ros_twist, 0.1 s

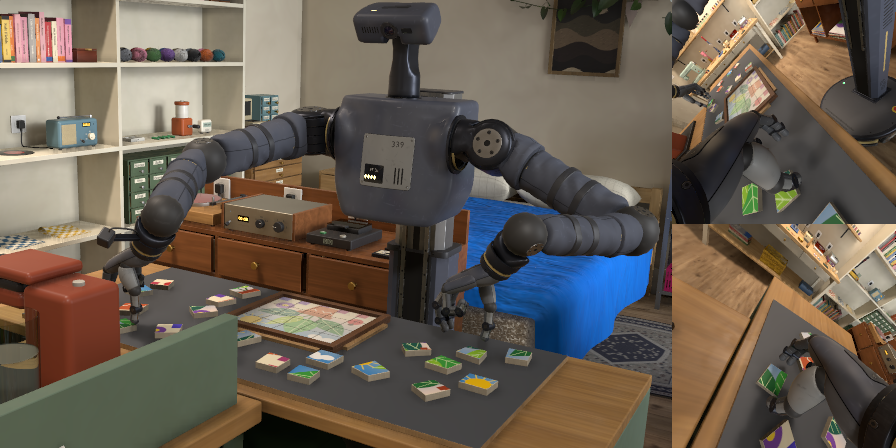R 661 -261 46, 0 0 -100, -20 -98 0, 60, tips 15 9 124, 24 84 125, 6 84 125, -10 40 66, -22 39 59. L 380 301 46, 0 0 -100, 16 99 0, 60, tips 15 -9 124, 24 -84 125, 6 -85 125, -10 -41 66, -21 -39 59. Base. Camera 1718 781 540, -85 -48 -22, -50 87 3

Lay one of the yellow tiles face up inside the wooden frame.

right_twist: {linear: {x: 0.000, y: 0.000, z: 0.000}, angular: {x: 0.00, y: 0.00, z: 0.00}}
right_gripper: {position: 0.060}
right_thumb: {thumb_x: 0.000, thumb_y: 0.000, thumb_z: 0.000}
right_index: {index_x: 0.000, index_y: 0.000, index_z: 0.000}
right_middle: {middle_x: 0.000, middle_y: 0.000, middle_z: 0.000}
right_ring: {ring_x: 0.000, ring_y: 0.000, ring_z: 0.000}
right_little: {little_x: 0.000, little_y: 0.000, little_z: 0.000}
left_twist: {linear: {x: 0.009, y: 0.010, z: 0.018}, angular: {x: 0.06, y: -0.06, z: 0.52}}
left_gripper: {position: 0.059}
left_thumb: {thumb_x: 0.000, thumb_y: -0.026, thumb_z: 0.000}
left_index: {index_x: 0.000, index_y: 0.000, index_z: 0.000}
left_middle: {middle_x: 0.000, middle_y: 0.000, middle_z: 0.000}
left_ring: {ring_x: 0.000, ring_y: 0.000, ring_z: 0.000}
left_little: {little_x: 0.000, little_y: 0.000, little_z: 0.000}
cmd_vel: {linear: {x: 0.000, y: 0.000}, angular: {z: 0.00}}
